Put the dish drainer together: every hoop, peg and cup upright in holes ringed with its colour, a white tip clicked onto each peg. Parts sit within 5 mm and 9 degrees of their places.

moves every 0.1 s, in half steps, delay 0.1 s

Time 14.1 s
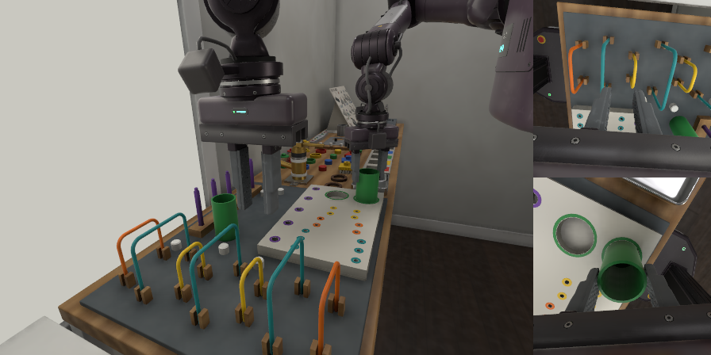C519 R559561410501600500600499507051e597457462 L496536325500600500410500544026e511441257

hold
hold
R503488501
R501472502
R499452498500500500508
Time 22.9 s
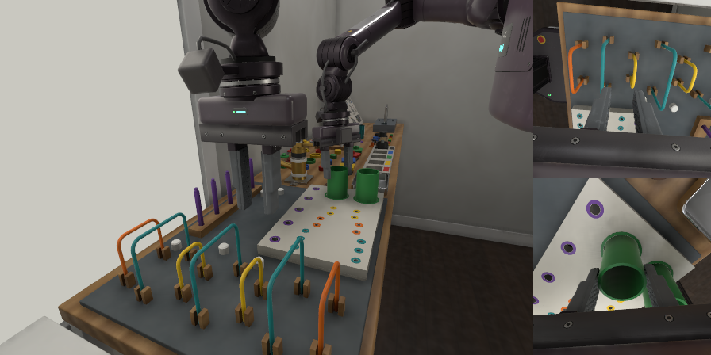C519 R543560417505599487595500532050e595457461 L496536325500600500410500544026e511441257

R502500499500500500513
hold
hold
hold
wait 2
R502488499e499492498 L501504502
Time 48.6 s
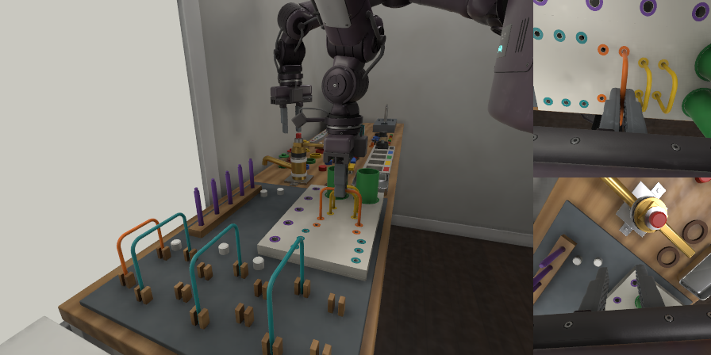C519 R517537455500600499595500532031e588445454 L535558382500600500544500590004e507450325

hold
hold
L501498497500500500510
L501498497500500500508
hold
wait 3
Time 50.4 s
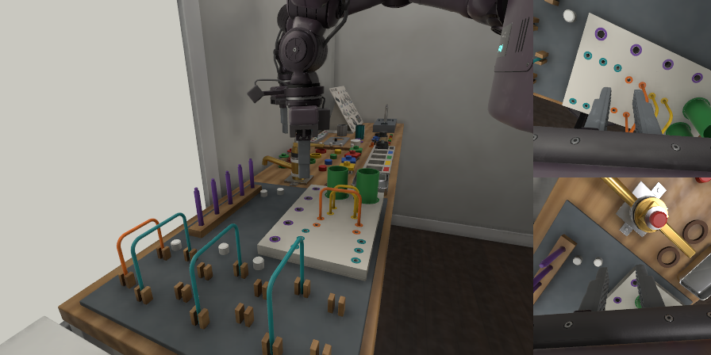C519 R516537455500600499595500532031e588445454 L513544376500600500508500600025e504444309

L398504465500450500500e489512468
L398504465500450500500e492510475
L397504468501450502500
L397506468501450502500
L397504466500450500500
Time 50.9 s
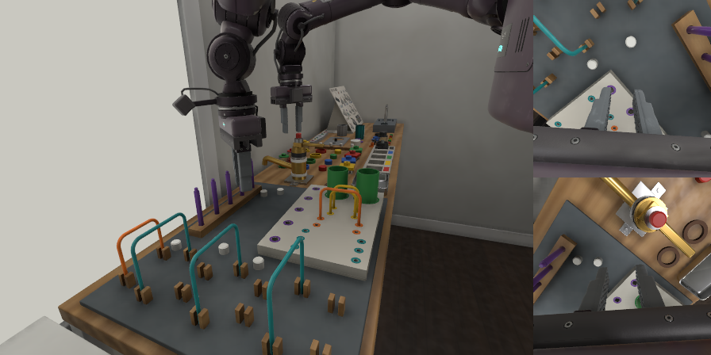C519 R517537455500600499595500532031e589445454 L484545367500600500461500592025e500448299

L397504466500450500500
L397504468501452502500
L399506467498452501500
L402506468498452501500
L408508472501454502500
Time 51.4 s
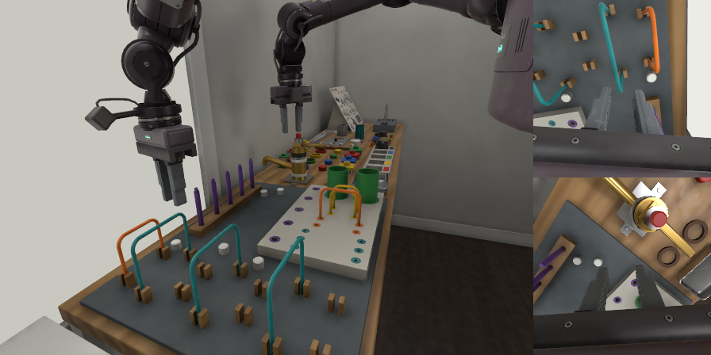C519 R516537455500600499595500532031e589445454 L455547358501600500423501564025e499454300

L426514476501464502500
L457524485501478502500
L483522493501490502500
L498510496
hold
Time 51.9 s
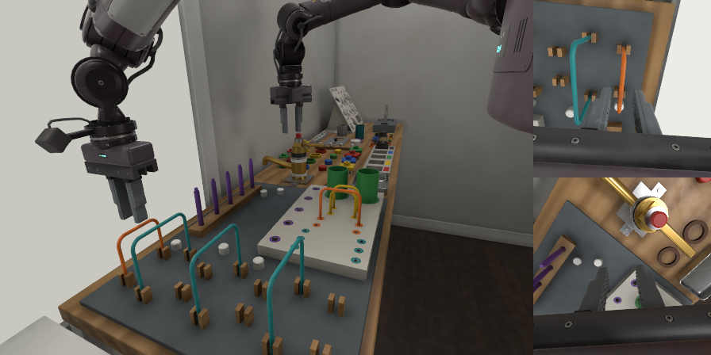C519 R516537455500600499595500532031e589445454 L440552354500600500410500543025e498463309

hold
hold
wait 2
L505500496
hold
hold
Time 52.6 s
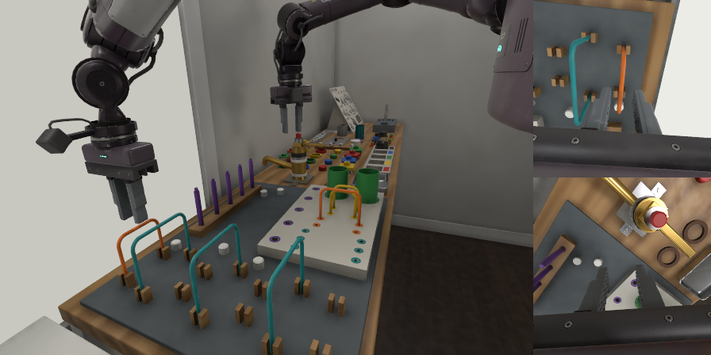C519 R516537455500600499595500532031e589445454 L441553354500600501410500544025e498463308

L505498497
hold
L504500498
L505512497
L505526497498500501474
L505530497
L505528497
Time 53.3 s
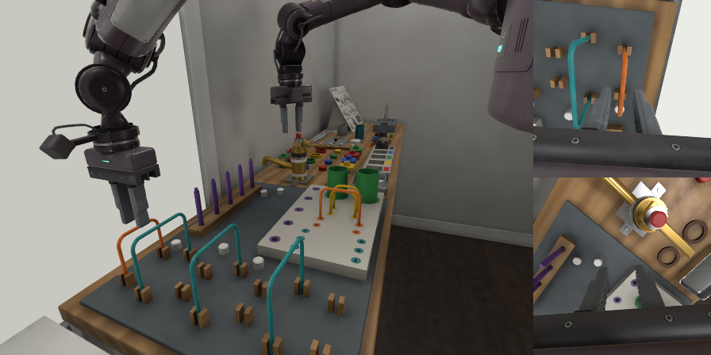C519 R516537455500600499595500532031e589445454 L441555354500600500410500544025e498464309

L505516497
hold
hold
hold
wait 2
L503482496
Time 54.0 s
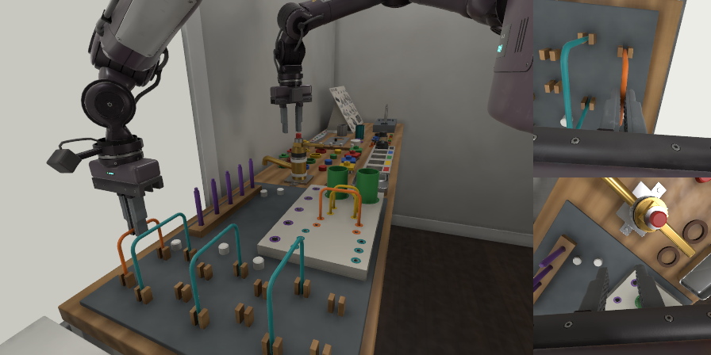C519 R516537455500600499595500532031e589445454 L441559354500600500410500544004e498467309

L504464498
L505444497e505470506
L510432502500502500500e507462505
L525438515500512500500
L544456530499522498500
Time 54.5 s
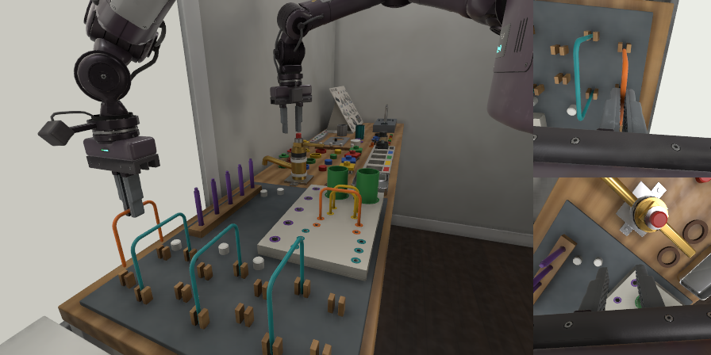C519 R516537455500600499595500532031e589445454 L441548355499600500410499544004e499459308

L562478545499534498500
L578496555500542500500
L587504555500544500500
L591504549502546499500
L593504544502548499500e509482513
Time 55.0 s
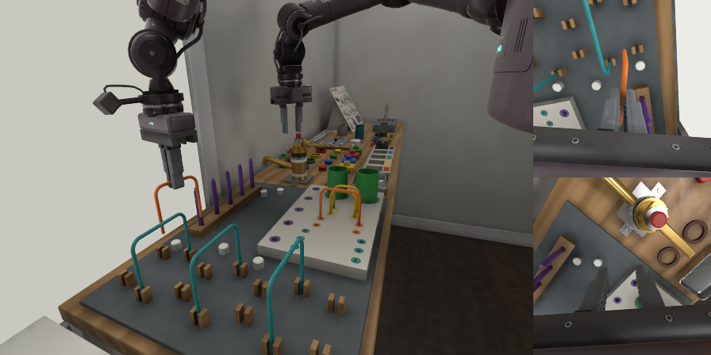C519 R516537455500600499595500532031e589445454 L459543368500600499429500571004e500453308

L596504537499550498500e510484515
L598504532499550498500e508490516
L599504525500548500500e506492513
L602504517502548499500e507488510
L603504510502550499500
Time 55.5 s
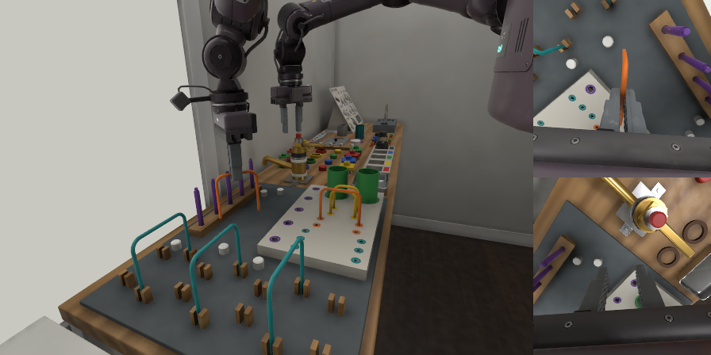C519 R517537455500600499595500532031e589445454 L485545378500600500470500595004e502448310

L603504501500548500500
L602504495500548500500
L602504490499548498500
L601504484499546498500
L595506480500542500500e509490513
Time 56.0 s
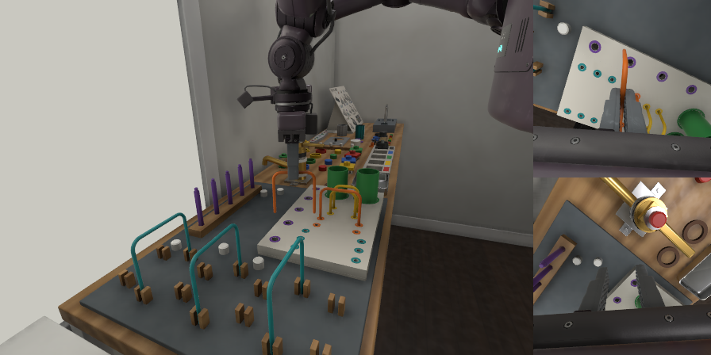C519 R517537455500600499595500532031e588445454 L514546379500600500517500599004e504445312

L582512477500536500500e508494516
L554520483499524498500e503506514
L529526490501512497500e500512513
L511518495e499508507
Le499504503
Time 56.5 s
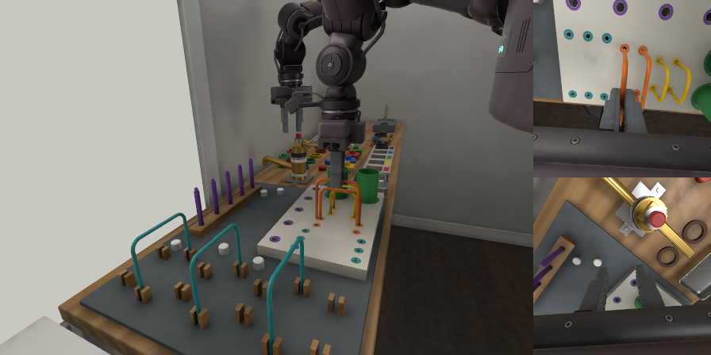C519 R517537455500600499595500532031e588445454 L532551375500600500544500590004e506444316

hold
hold
hold
hold
L498498496
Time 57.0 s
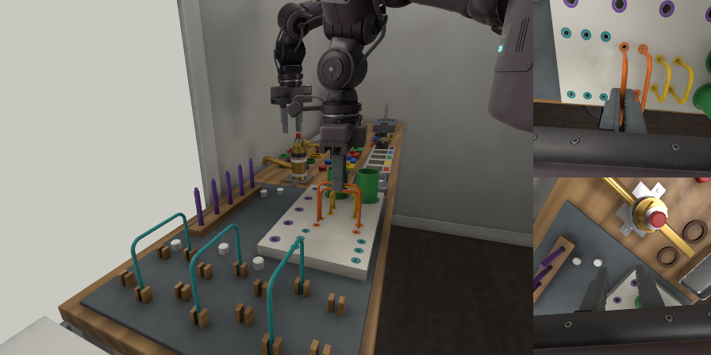C519 R517537455500600499595500532031e588445454 L532552375500600500544500590004e506445316

hold
hold
hold
L500504500501500502500
L500508500
L499510498
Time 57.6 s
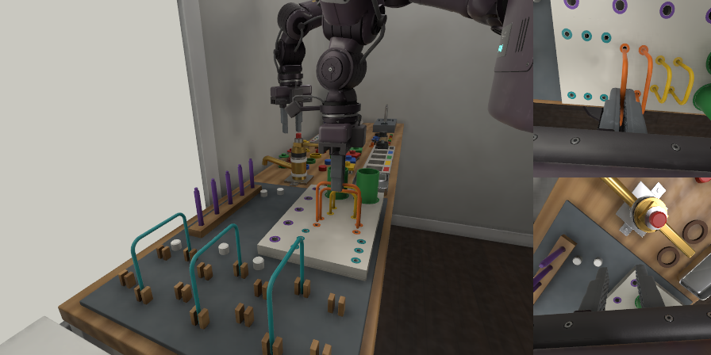C519 R517537455500600499595500532031e588445454 L532552375500600500544500590004e506445316

L499510498
L501512497
L501514497
L501516497
L501516497
